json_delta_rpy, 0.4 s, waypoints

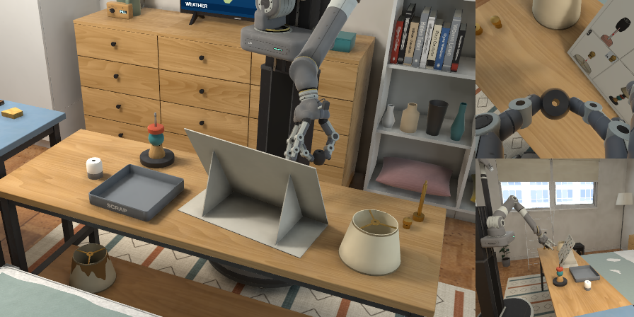R 426 434 150, 34 46 -82, 83 -56 3, 34, tips 0 -30 175, 30 103 173, 0 28 177, -30 95 177. Base. Camera 1821 1106 940, -72 -51 -47, -59 81 3

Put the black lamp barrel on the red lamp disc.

{"arm": {"position": {"x": 24.8, "y": -95.9, "z": 23.6}, "rotation": {"roll": 0.0, "pitch": 0.0, "yaw": -14.7}, "grip": 0.13, "thumb": {"thumb_x": 0.0, "thumb_y": 18.4, "thumb_z": -5.7}, "index": {"index_x": 0.0, "index_y": -4.8, "index_z": 1.8}, "middle": {"middle_x": 0.0, "middle_y": -29.0, "middle_z": -11.0}, "ring": {"ring_x": 0.0, "ring_y": 0.4, "ring_z": -0.7}}, "base": {"forward": 0.1, "left": 0.0, "turn_left": 0.0}}
